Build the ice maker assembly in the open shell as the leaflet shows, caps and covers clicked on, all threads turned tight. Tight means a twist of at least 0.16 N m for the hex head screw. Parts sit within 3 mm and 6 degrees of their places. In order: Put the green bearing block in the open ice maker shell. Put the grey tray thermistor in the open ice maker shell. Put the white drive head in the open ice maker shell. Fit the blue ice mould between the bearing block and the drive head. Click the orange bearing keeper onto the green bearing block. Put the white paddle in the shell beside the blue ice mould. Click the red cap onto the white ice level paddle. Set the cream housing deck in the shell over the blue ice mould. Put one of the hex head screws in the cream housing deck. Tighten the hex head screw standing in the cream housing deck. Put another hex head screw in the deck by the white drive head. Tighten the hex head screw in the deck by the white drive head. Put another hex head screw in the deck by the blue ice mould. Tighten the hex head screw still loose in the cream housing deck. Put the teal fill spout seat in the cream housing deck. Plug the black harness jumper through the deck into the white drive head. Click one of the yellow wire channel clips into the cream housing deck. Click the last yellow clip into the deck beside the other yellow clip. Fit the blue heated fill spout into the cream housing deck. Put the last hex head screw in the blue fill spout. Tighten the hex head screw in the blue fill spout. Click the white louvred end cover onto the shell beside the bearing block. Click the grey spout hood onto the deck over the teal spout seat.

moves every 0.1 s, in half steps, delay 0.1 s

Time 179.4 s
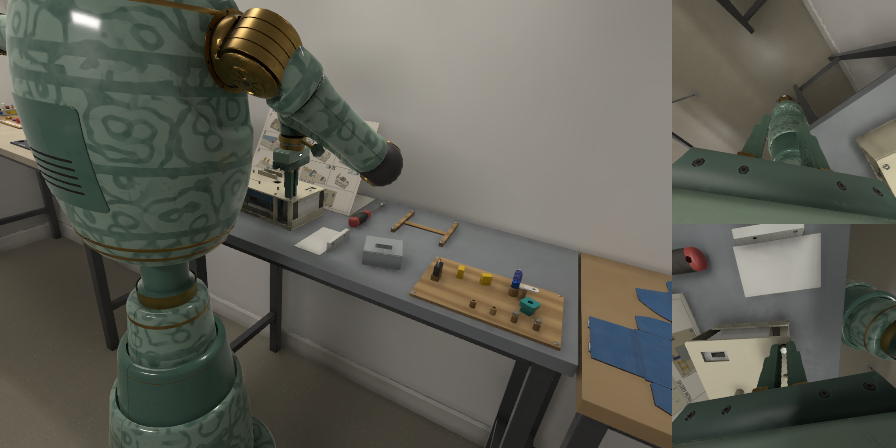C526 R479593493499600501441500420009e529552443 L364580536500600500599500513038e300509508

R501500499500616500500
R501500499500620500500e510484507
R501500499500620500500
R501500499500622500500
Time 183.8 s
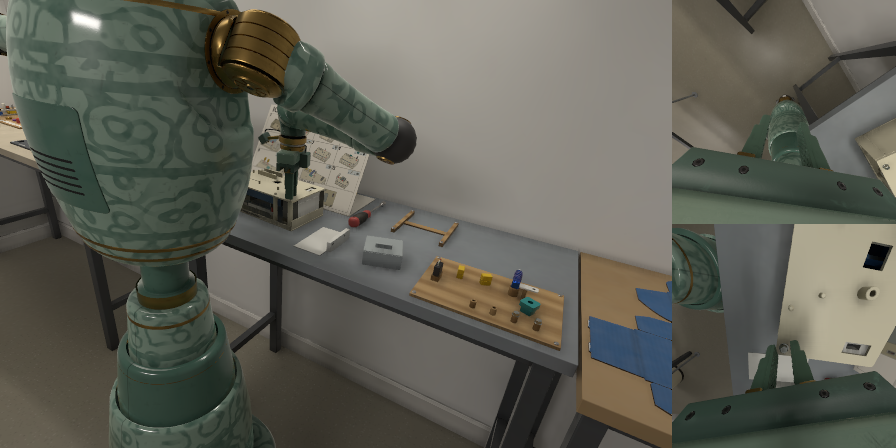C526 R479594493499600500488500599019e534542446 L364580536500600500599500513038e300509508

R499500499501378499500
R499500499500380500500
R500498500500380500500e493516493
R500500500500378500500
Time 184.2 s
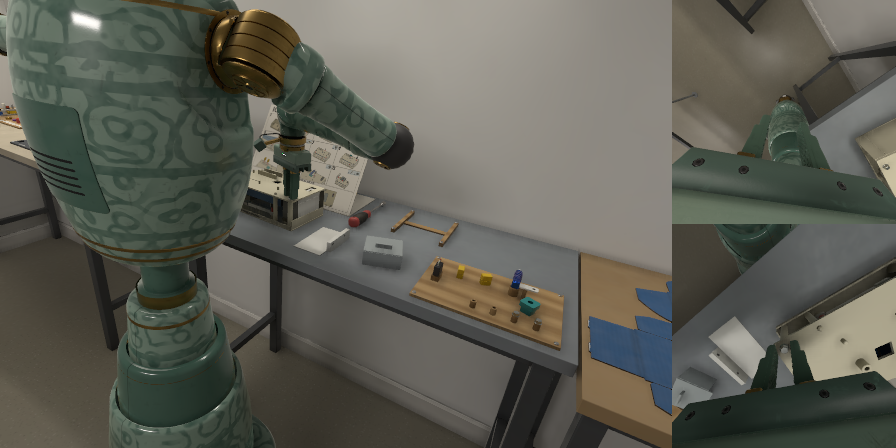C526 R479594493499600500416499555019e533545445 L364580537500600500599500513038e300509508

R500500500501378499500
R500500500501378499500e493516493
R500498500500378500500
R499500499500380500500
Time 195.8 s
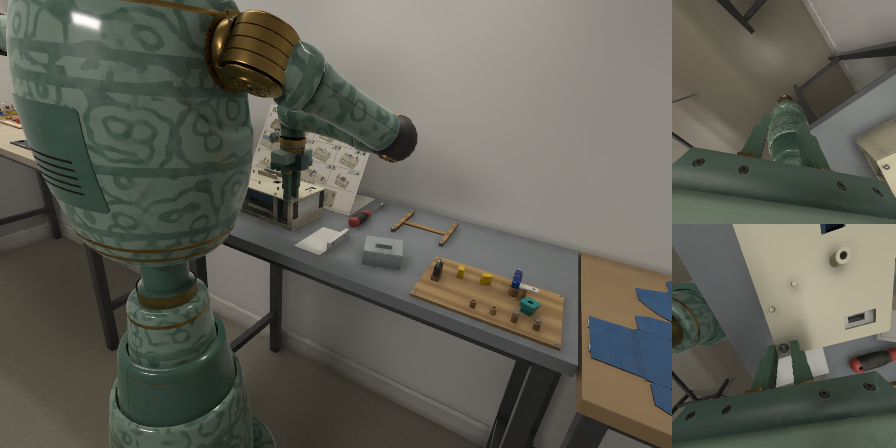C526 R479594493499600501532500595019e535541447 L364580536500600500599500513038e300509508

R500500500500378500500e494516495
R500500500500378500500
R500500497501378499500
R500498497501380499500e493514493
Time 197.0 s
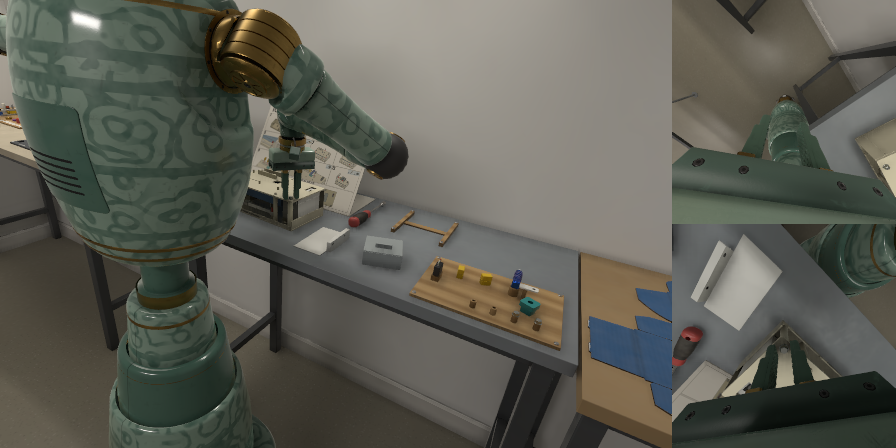C526 R479594493499600500425500434019e530550443 L364580537500600500599500513038e300509508

R500498500500386500481e490516493
R500500500500428500500
R499500499500472500500
hold
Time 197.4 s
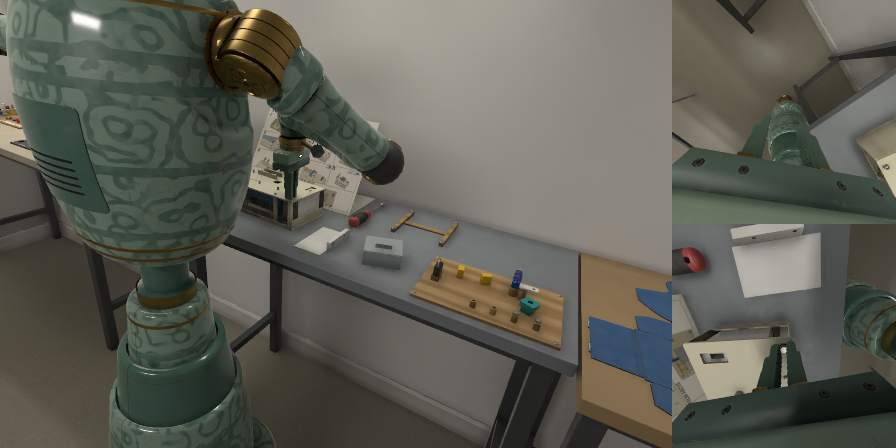C526 R479594493500600500460500408009e529552443 L364580536500600500599500513038e300509508

R500502500500508500500
R500502500500546500500
R500502500500588500500
R500502500500610500500
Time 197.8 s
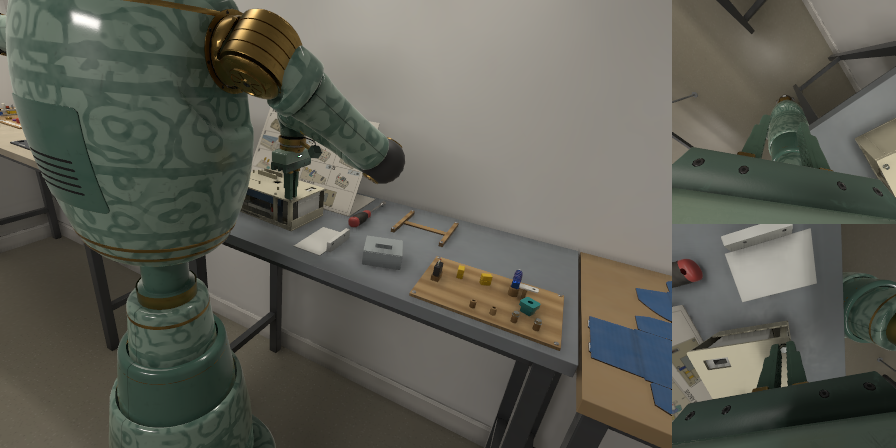C526 R479594493500600500434500425009e530551443 L364580536500600500599500513038e300509508

R500502500500614500500e507490501
R501502499500616500500
R501502499500616500500
R500502500500616500500
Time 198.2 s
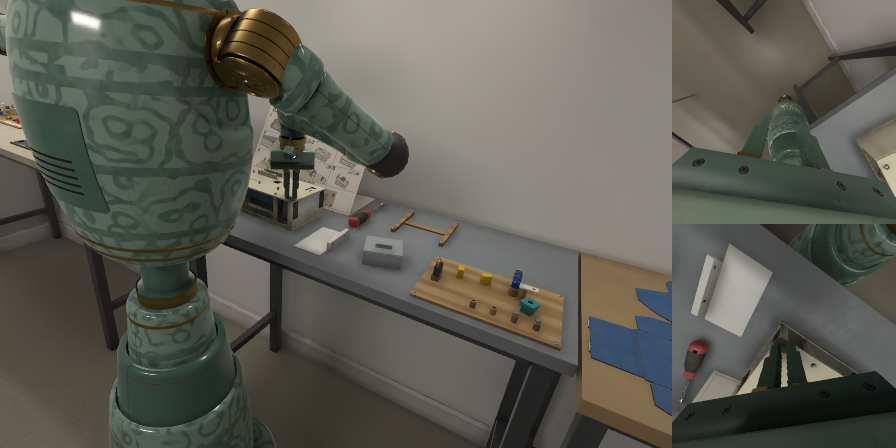C526 R479594493499600500400499497009e532548444 L364580536500600500599500513038e300509508

R500504500500616500500e504492504
R500504500500616500500
R501504499500616500500
R501504499500614500500
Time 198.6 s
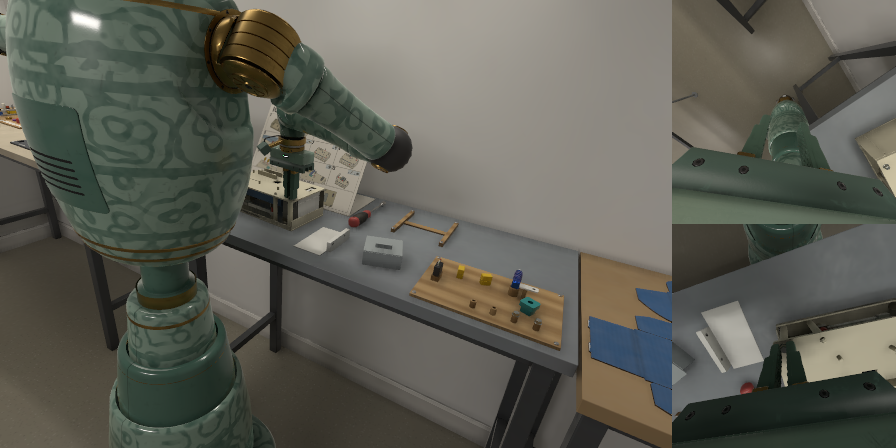C526 R479594493500600501430499572009e533545445 L364580536500600500599500513038e300509508

R501504499500614500500e503492503
R501504499499616501500
R501504499499616501500
R501504499500616500500
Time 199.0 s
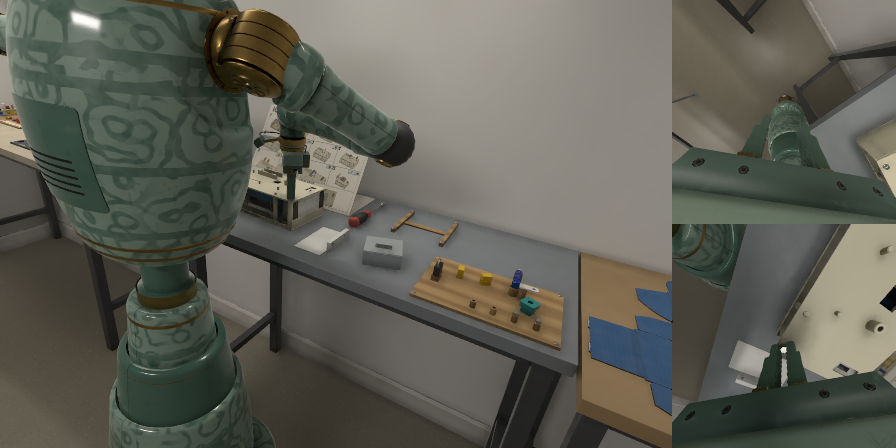C526 R479594493499600501505499600009e534542446 L364580536500600500599500513038e300509508

R501504499500614500500e502494504
R501504499500614500500
R501506499499616501500
R501506499499616501500
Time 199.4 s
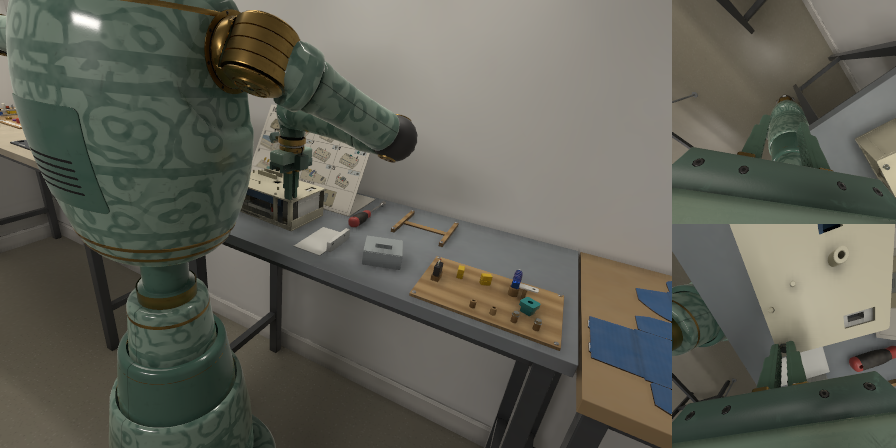C526 R479594493500600501577500564009e535540447 L364580536500600500599500513038e300509508

R501506499499616501500e501494501
R501506499500614500500
R501506499500612500500
R501506499499602501500
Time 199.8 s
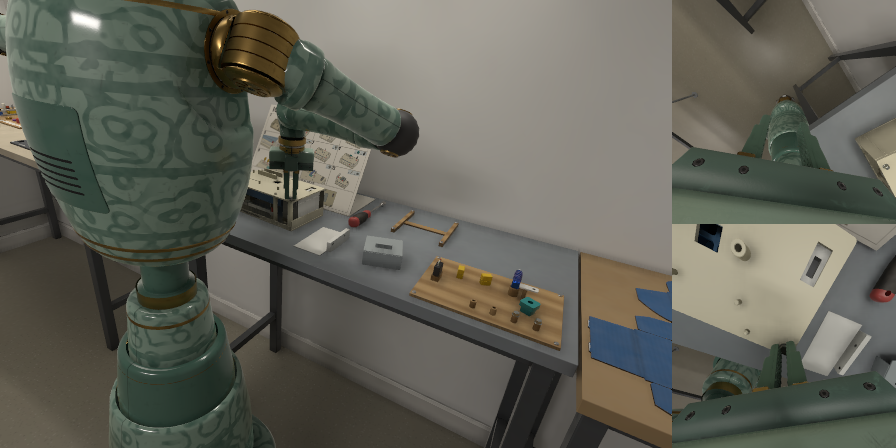C526 R479594493500600501599500488009e536537448 L364580536500600500599500513038e300509508

R501506499499590501500e500498500
R501506499500578500500
R501506499500566500500
R501506499500540500500
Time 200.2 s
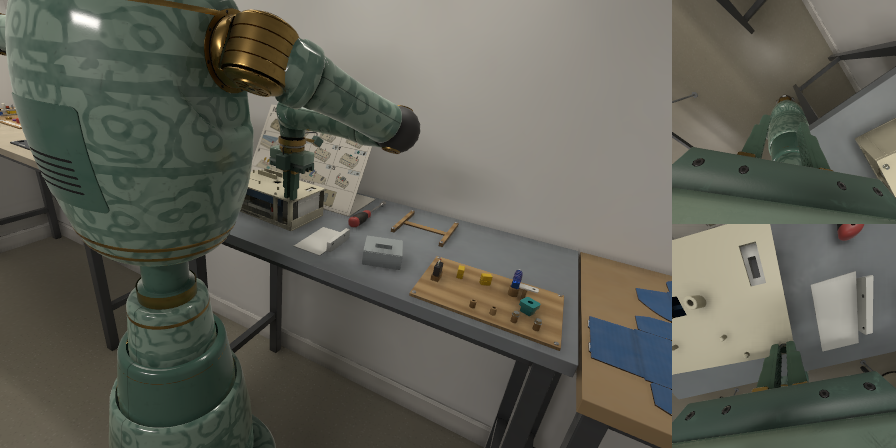C526 R479595493500600501575501434009e536536449 L364580536500600500599500513038e300509508

hold
hold
hold
R501504499500502500510
hold
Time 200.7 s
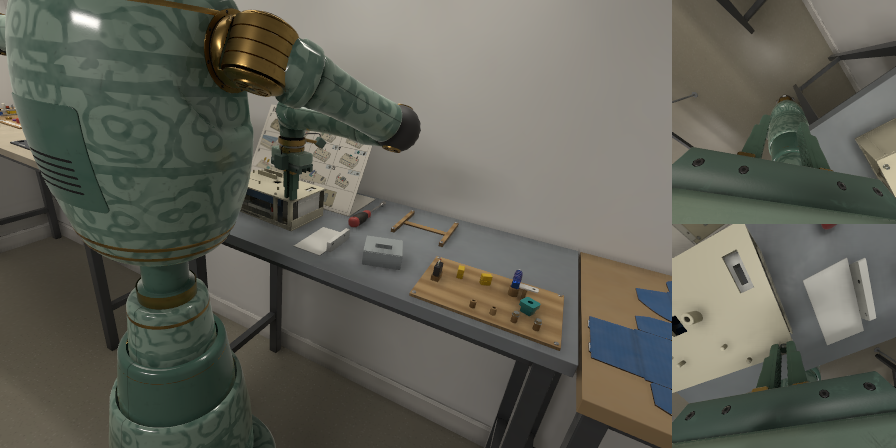C526 R479595493500600501573501432017e536536449 L364580536500600500599500513038e300509508

hold
hold
R501492499
R503480497
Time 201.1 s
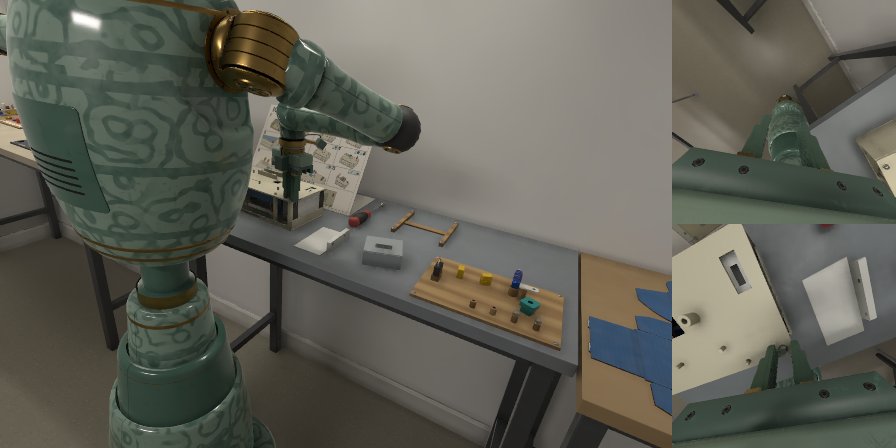C526 R479595493500600501573501431019e536536449 L364580536500600500599500513038e300509508

R521472484500498500500
R549472461
R578478442499496501500
R598484427499494501500e551478381
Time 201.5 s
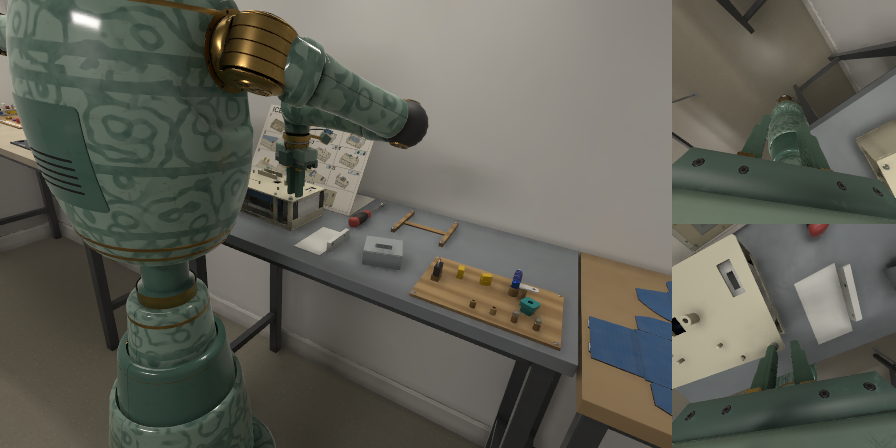C526 R486590488500600501573501432019e543531439 L364580537500600500599500513038e300509508

R606492421499494499500
R609496418499494499500
R609498418499494499503
R607500417499494499500
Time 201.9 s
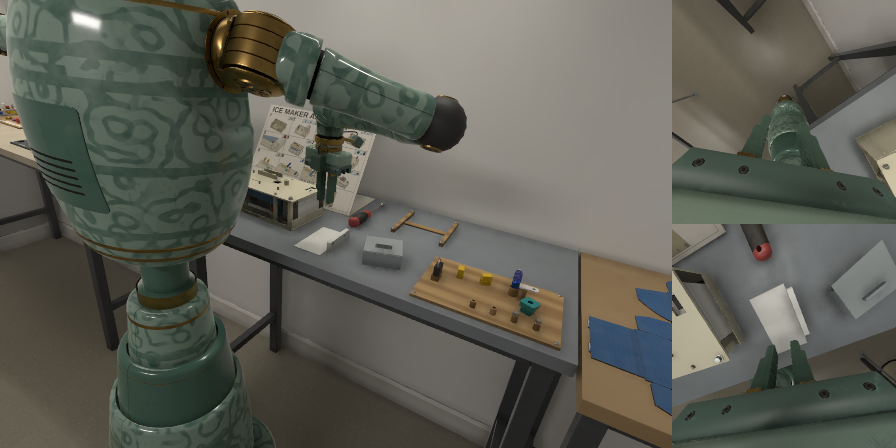C526 R510588469499600501577501436020e550524409 L364580537500600500599500513038e300509508

R609504418499494499500
R609504418500494500500
R609506418500494500500
R609508418499492499500
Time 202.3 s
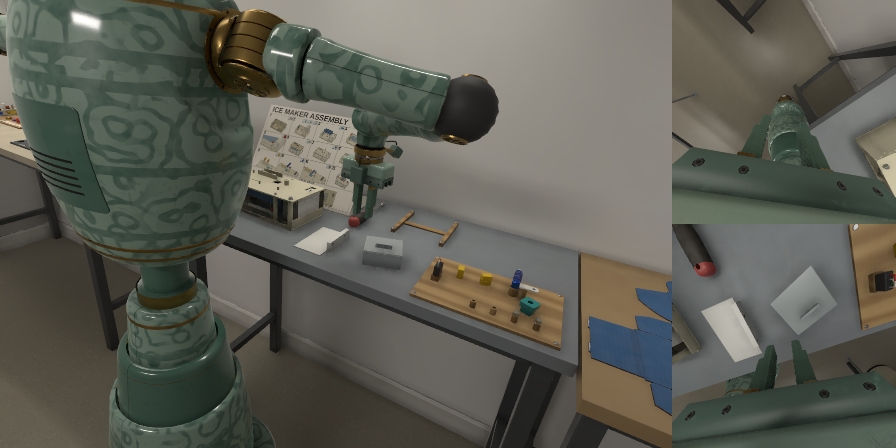C526 R530589454499600501579501439022e547513384 L364580536500600500599500513038e300509508

R609510418499492499500
R607510419499494499500
R606512418500494500500
R606514418500492500500
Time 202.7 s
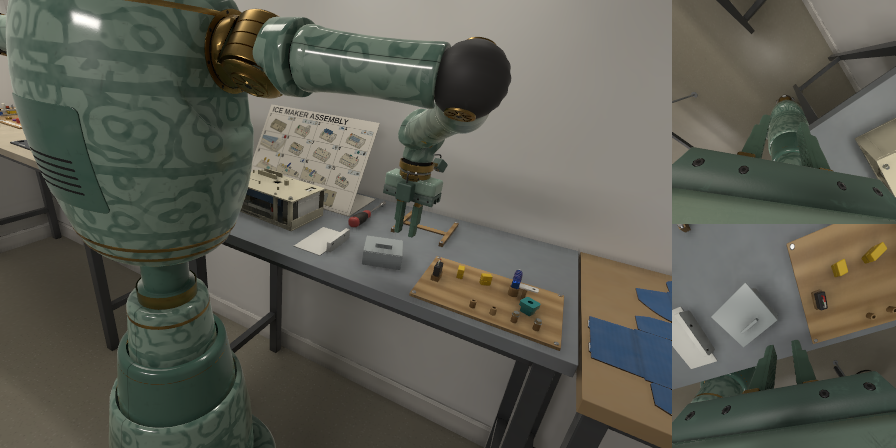C526 R553591438500600500582500442022e542504372 L364580536500600500599500513038e300509508

R606516418499492499500
R607520419499494499500
R602522422499494499500
R593524428499494499500
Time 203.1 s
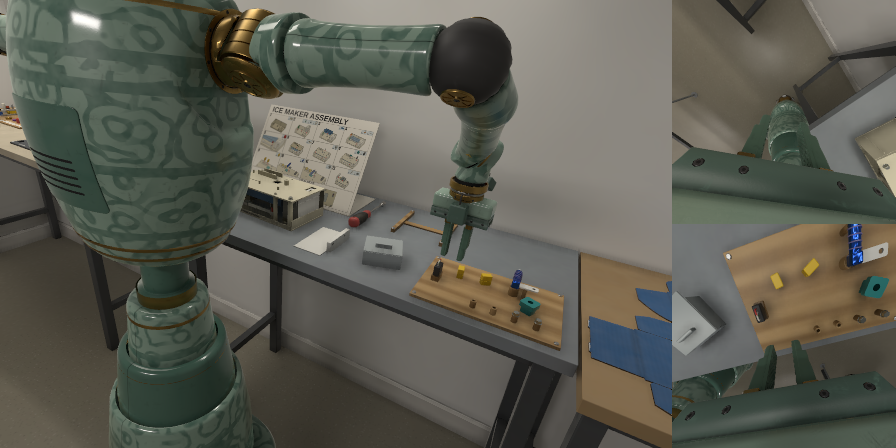C526 R575594421500600500584501446022e540502370 L364580536500600500599500513038e300509508

R582524437500494500500
R573528445500494500500
R561532455
R550534464499496499500
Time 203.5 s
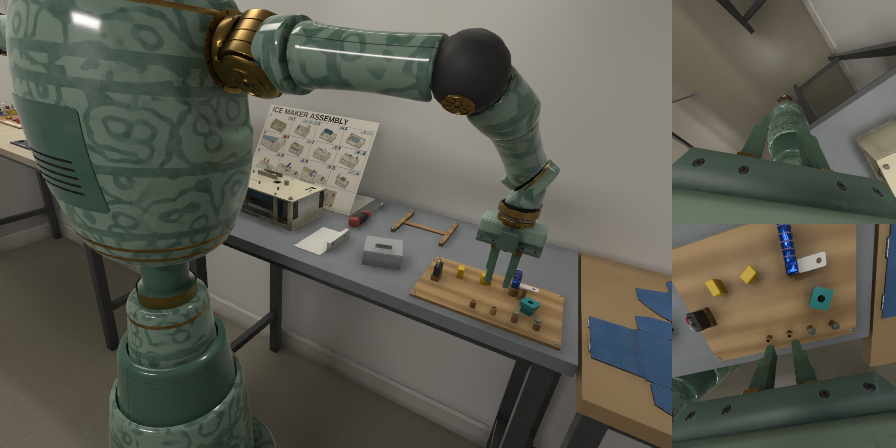C526 R592600408499600500586501449022e543506374 L364580536500600500599500513038e300509508

R533532476
R518528487
R507520495
hold
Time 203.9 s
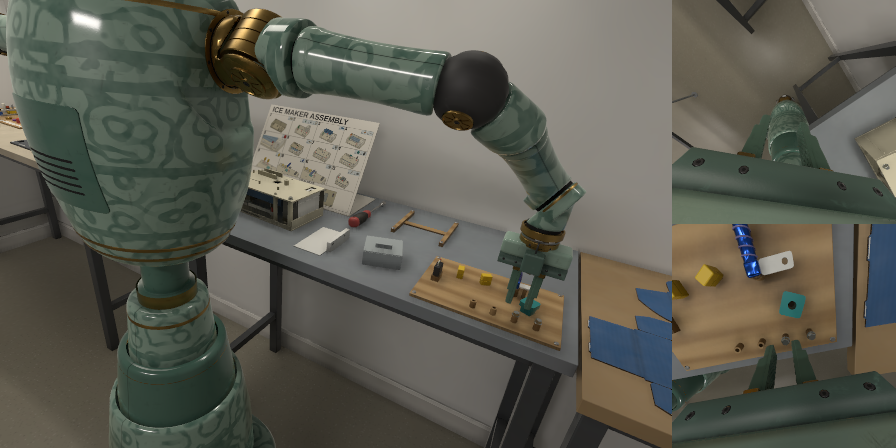C526 R598606403500600500587500450022e545511378 L364580536500600500599500513038e300509508

hold
hold
hold
R500500500
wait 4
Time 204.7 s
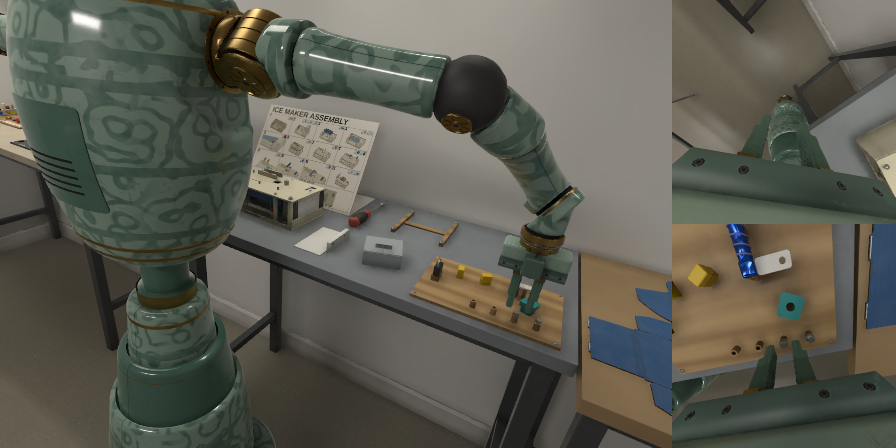C526 R598607403500600500587500450022e545511378 L364580536500600500599500513038e300509508

hold
R500508500501500499500
R500514500
R500518500
R500514500
R499508501
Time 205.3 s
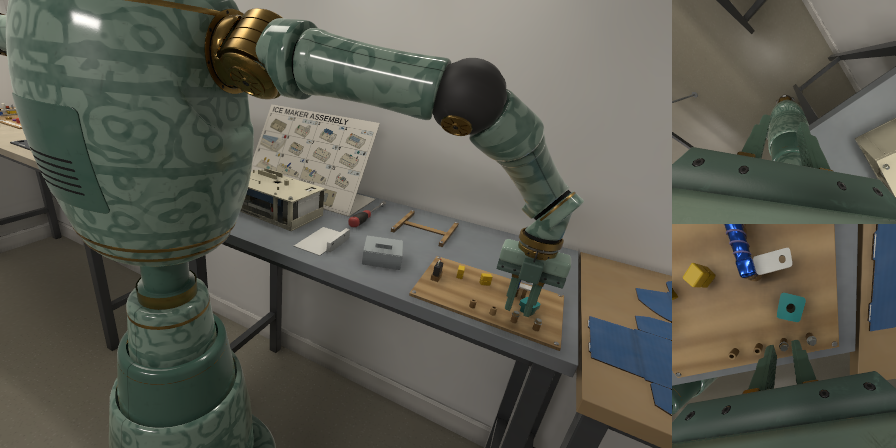C526 R599610403500600501587500450022e545513379 L364580536500600500599500513038e300509508

hold
hold
R500500500500500500488
hold
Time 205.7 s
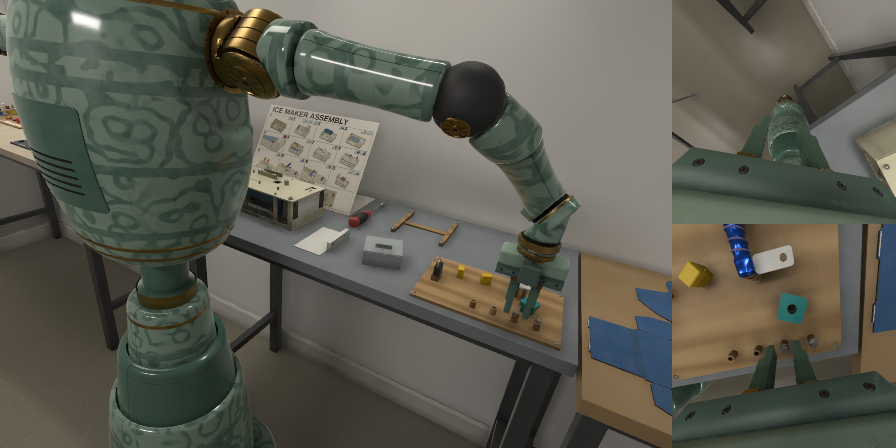C526 R598610403501600501587500450021e545513379 L364580536500600500599500513038e300509508

hold
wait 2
R499504499
R499508499500500500490
hold
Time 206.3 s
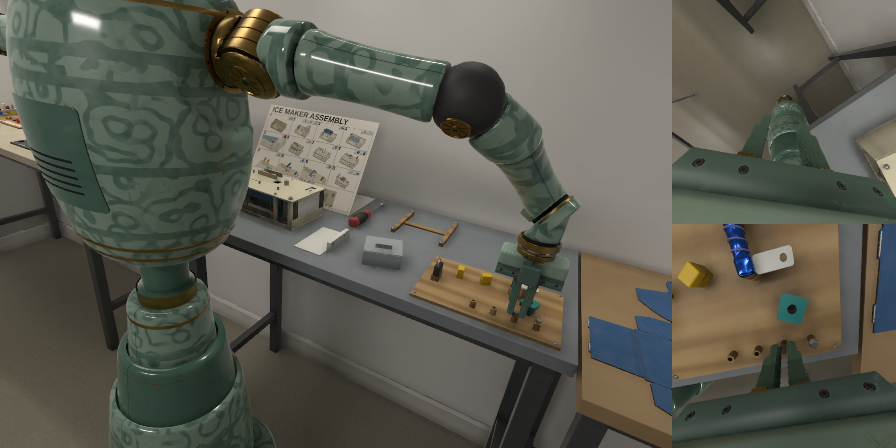C526 R598611403501600501587500450009e545513379 L364580536500600500599500513038e300509508

R500508500
R500508500500500500500
hold
hold
R500494500
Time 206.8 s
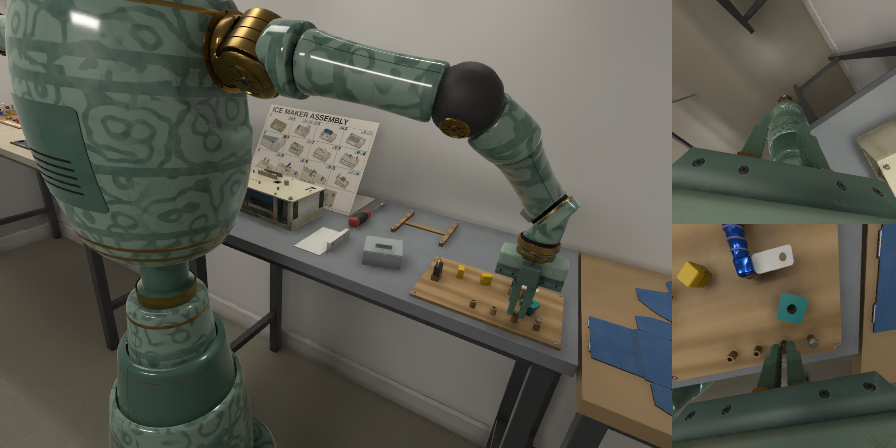C526 R598611403501600501587500450009e545513379 L364580536500600500599500513038e300509508

R499478501500498500500
R490452510500490500500
R474434525500478500500
R450436551500458500500
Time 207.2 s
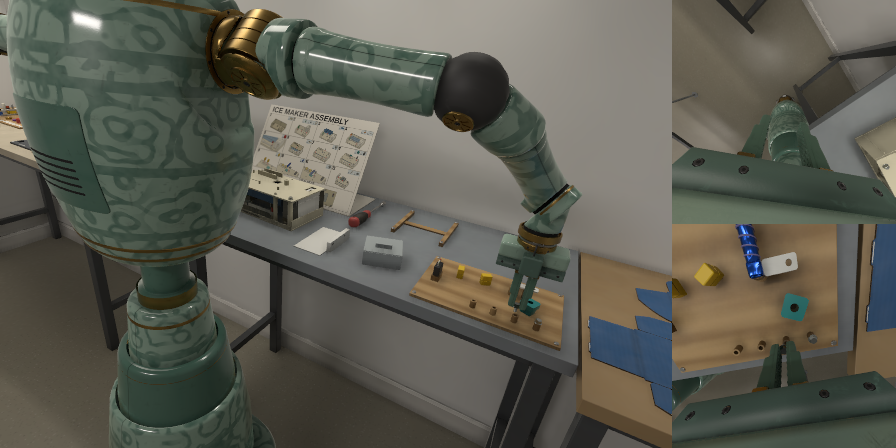C526 R595601407502600500592499460009e544508375 L364580536500600500599500513038e300509508

R429450574499438501500e486480474 Le501500499
R417464590500426503500
R412470595500422503500
R409474596499418501500
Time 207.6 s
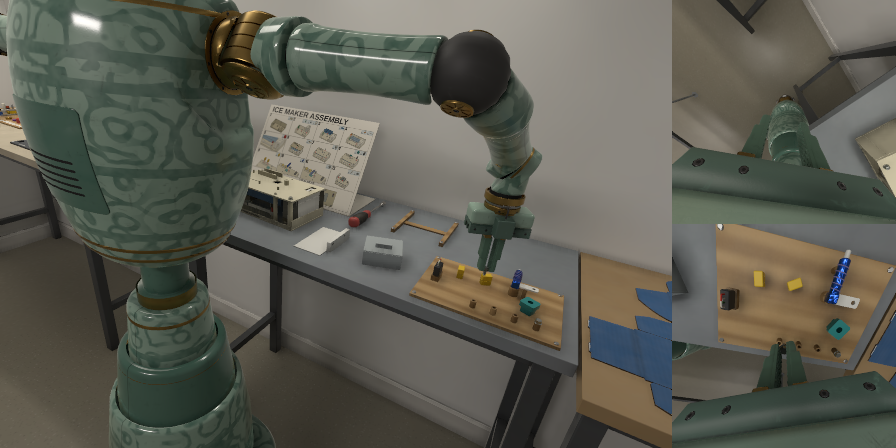C526 R580594423501600500600499504009e542505372 L364580536500600500599500513038e300509508

R409478596499418501500
R410482597500418503500
R409484598500418503500
R409486598501418501500
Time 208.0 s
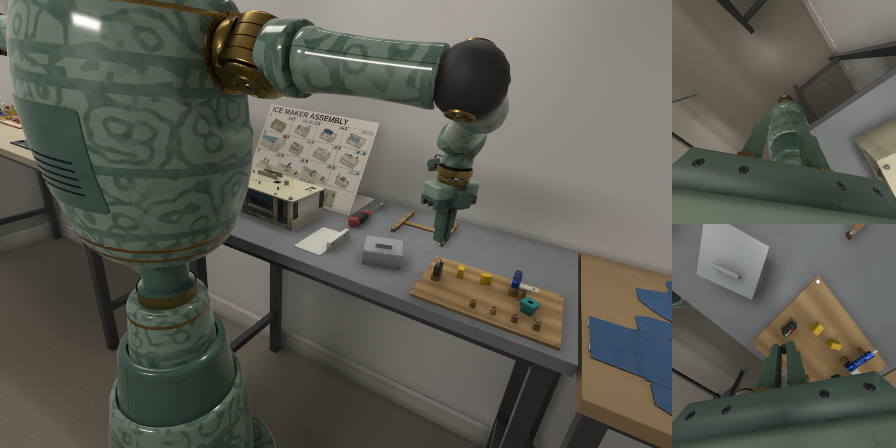C526 R559589445501600500575500566009e545508378 L364580536500600500599500513038e300509508

R408488597501420501500
R409488596500420500500e524534577
R410490597500418500500e522536588
R410490597500418500500e518532598
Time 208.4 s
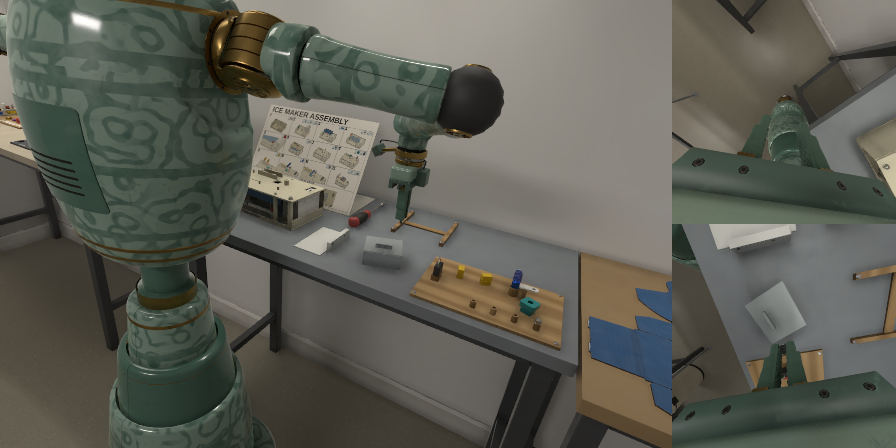C526 R542587463501600500533500594009e550516393 L364580536500600500599500513038e300509508

R408492597500420503500e510538607
R408492597501420501500e502538613
R409494596500420500500e493534619
R409494596500418500500
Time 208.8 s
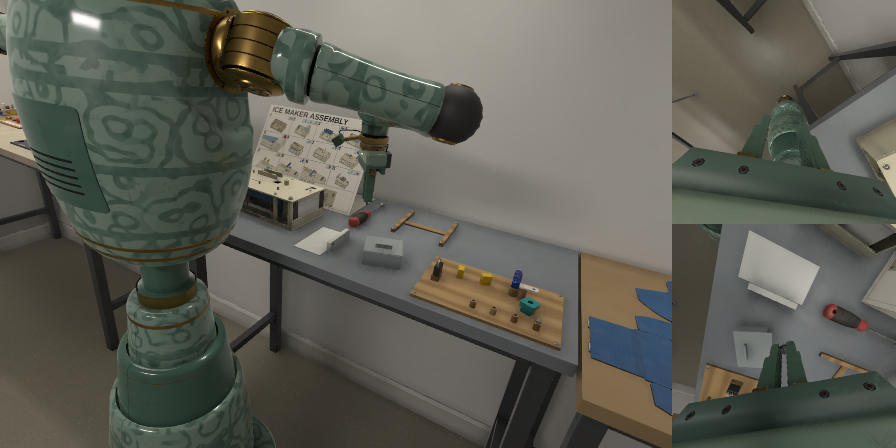C526 R521586486501600500468500595009e550523417 L364580536500600500599500513038e300509508

R409496596500418500500
R408498597501418501500
R409498596501420501500
R410500594501422501500
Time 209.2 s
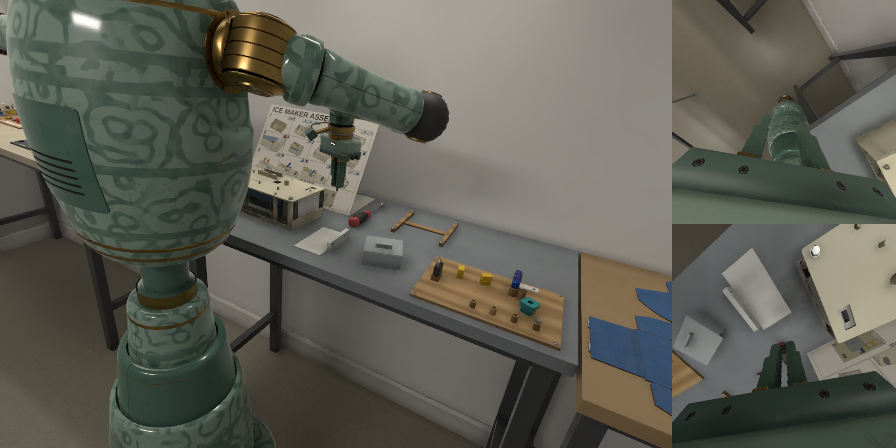C526 R504585503500600499425501566009e543528443 L364580537500600500599500513038e300509508

R413502591501424501500
R418502585501428501500
R427504576501434501500
R438508568501442501500
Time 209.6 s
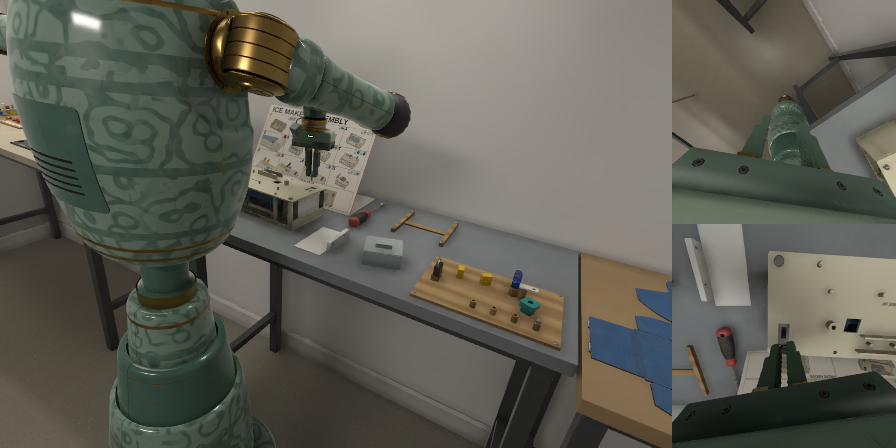C526 R487586521500600499402500519009e528532462 L364580537500600500599500513038e300509508

R446510559501450501500
R454510550503460500500
R463512540503468500500
R476514526501478501500
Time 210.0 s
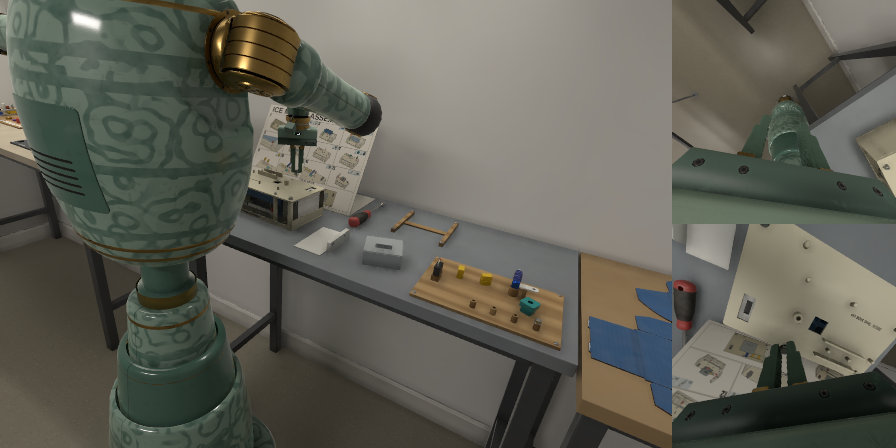C526 R476589533500600500401500485009e516534472 L364580537500600500599500513038e300509508

R489514515500488500500
R497508506
R500504500
R500500500501500501500
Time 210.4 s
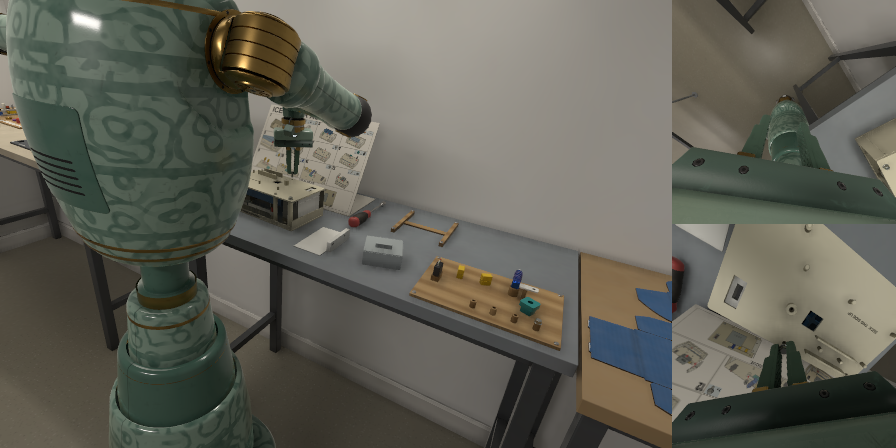C526 R475590534500600500402500482009e513535473 L364580537500600500599500513038e300509508

hold
hold
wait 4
R499506499
R500514500
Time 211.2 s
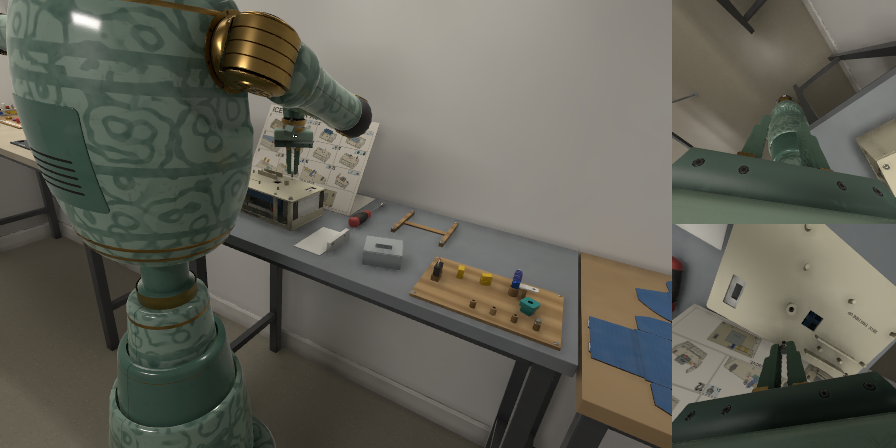C526 R475590534499600500402499481009e513536473 L364580537500600500599500513038e300509508

R500518500
R500514500
R499508499500500500500
hold
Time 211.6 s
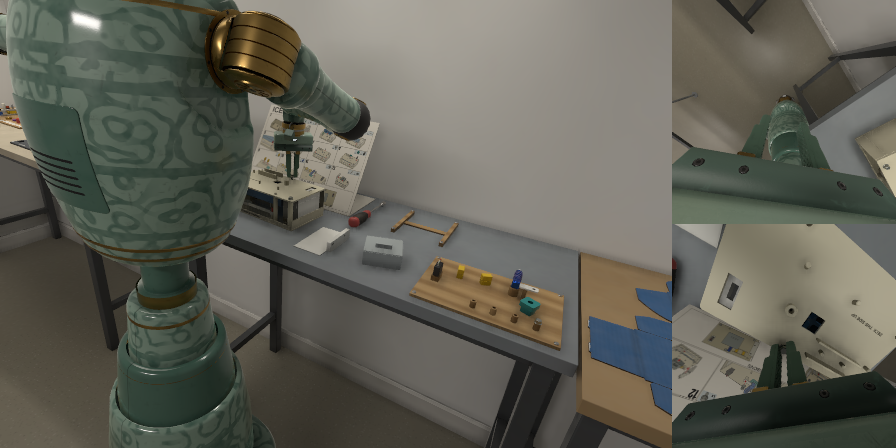C526 R475593534499600500402499482009e512537472 L364580537500600500599500513038e300509508

hold
R501502499497546500500
R501502499499594499500
R501502499499616499500
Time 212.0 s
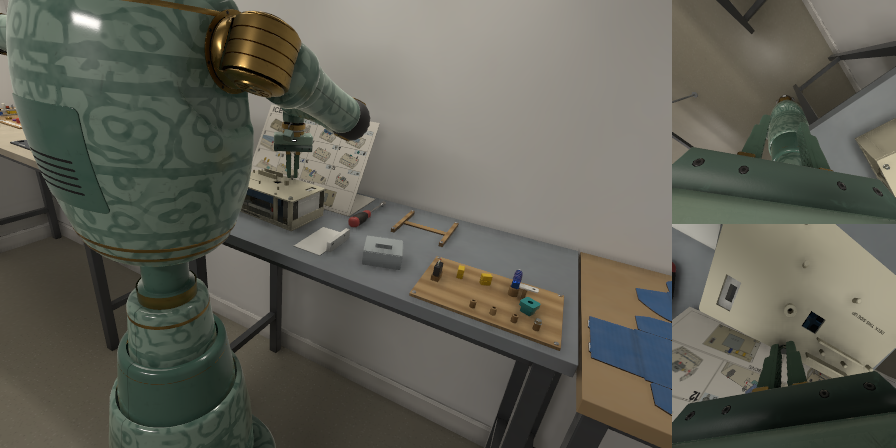C526 R475593534499600499400499502009e512536473 L364580536500600500599500513038e300509508

R501502499501618499500
R501502499501620499500
R501502499499620499500
R501502499499620499500
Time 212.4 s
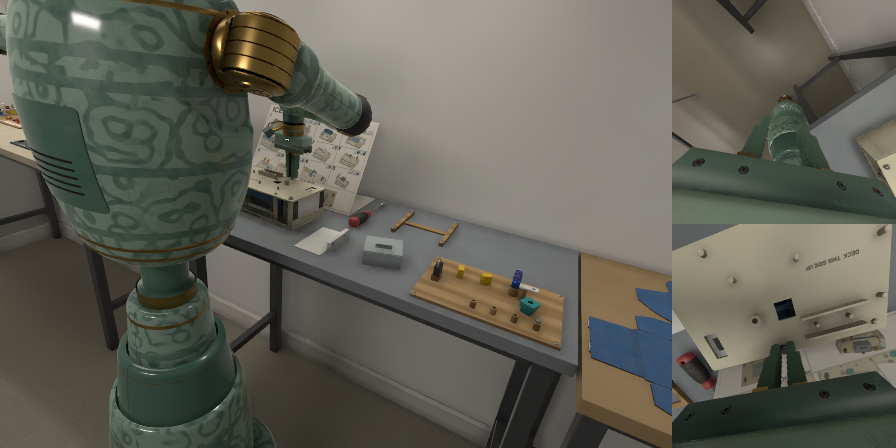C526 R475593534499600500444500583009e513534473 L364580536500600500599500513038e300509508

R501502499499618499500
R501502499499618499500
R503502497499618499500
R503502497500620497500
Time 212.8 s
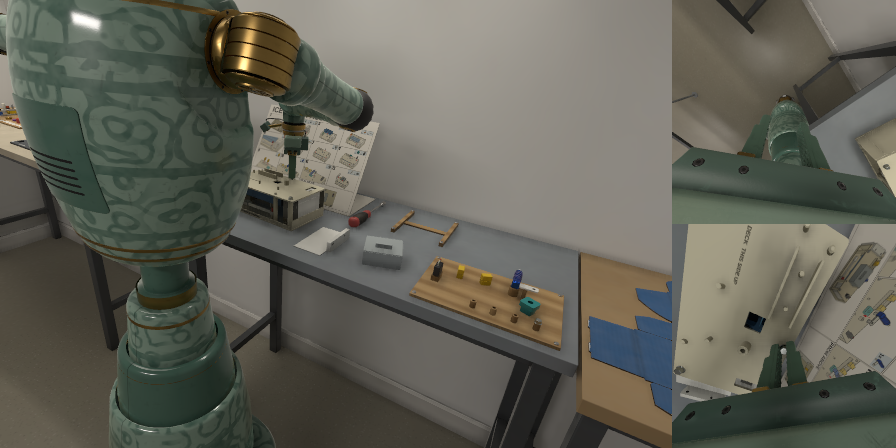C526 R475594534499600500525501597009e514531474 L364580537500600500599500513038e300509508

R503502497499620499500
R503502497499618499500
R503502497499618499500
R503502497499618499500
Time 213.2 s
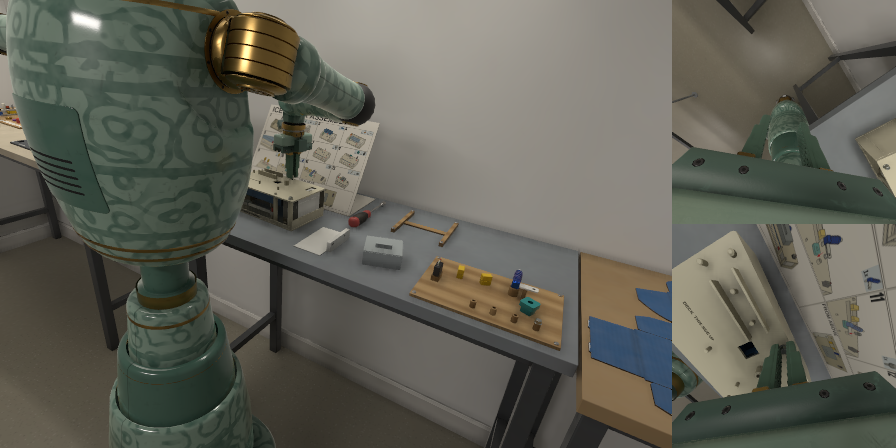C526 R475594534499600500584501554009e515528475 L364580537500600500599500513038e300509508

R503502497499618499500
R503502497499618499500
R503502497499618499500
R501502496499618499500
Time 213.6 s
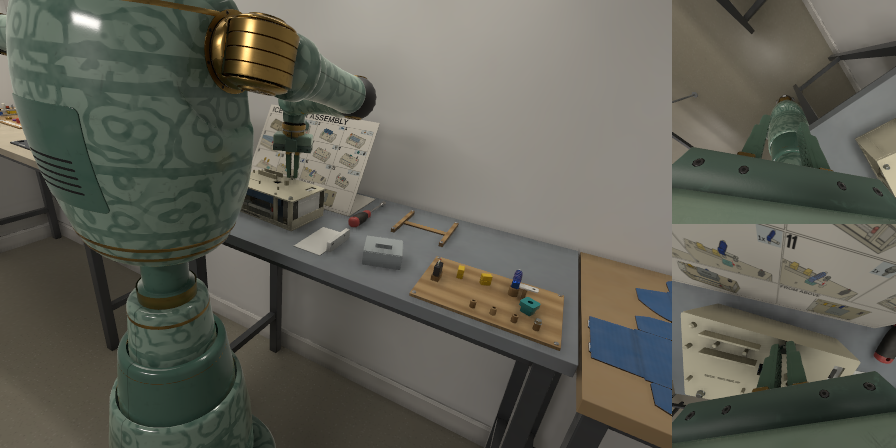C526 R475594535499600500592501462009e515525476 L364580537500600500599500513038e300509508

R501502496499618499500
R501502496499618499500
R503502497499610499500
R503502497499572499500
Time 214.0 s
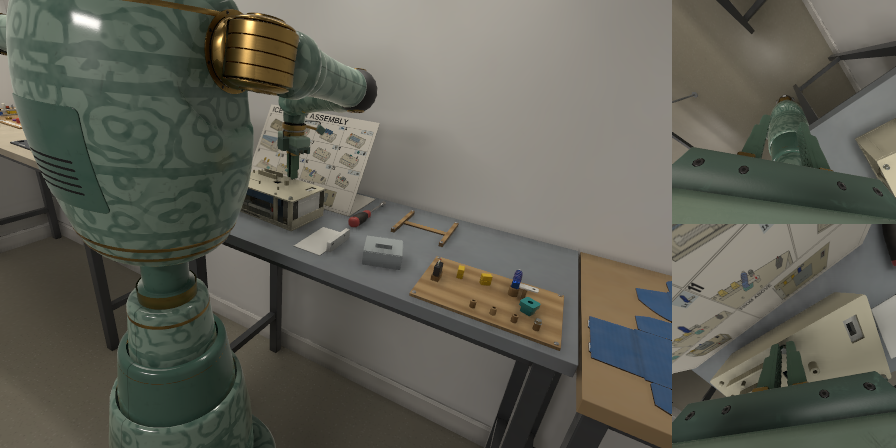C526 R475594534499600500543500410009e515521477 L364580537500600500599500513038e300509508

hold
hold
hold
R501500499499500499510
hold
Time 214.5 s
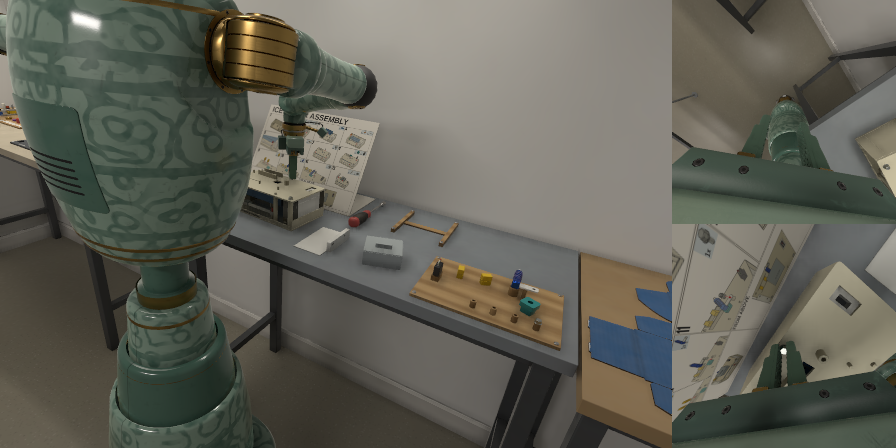C526 R475594534499600499522500402009e515520477 L364580537500600500599500513038e300509508

hold
hold
hold
R500500497
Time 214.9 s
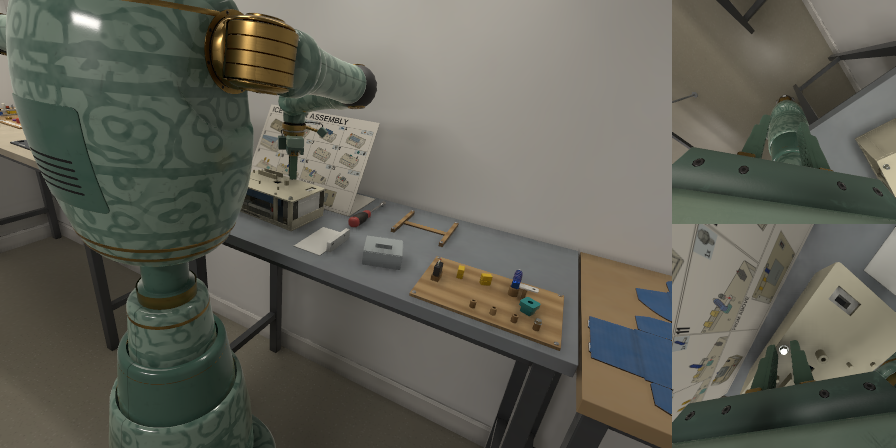C526 R475594534499600499522499402019e515520477 L364580537500600500599500513038e300509508

R499500499500472500500
R499498499501426501500
R500498500501392501500
R501500499500382500500
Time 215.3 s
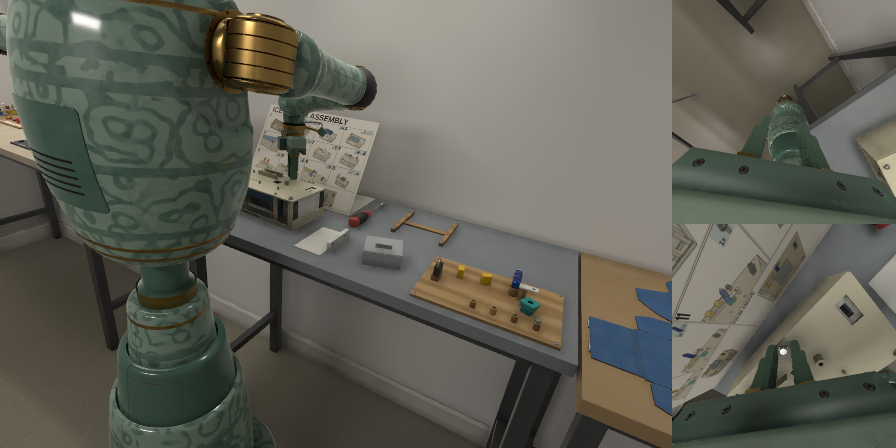C526 R475594534499600499553500415019e515522476 L364580537500600500599500513038e300509508

R500500500500380500500
R499500499499378501500
R499500499499378501500
R500500500500378500500
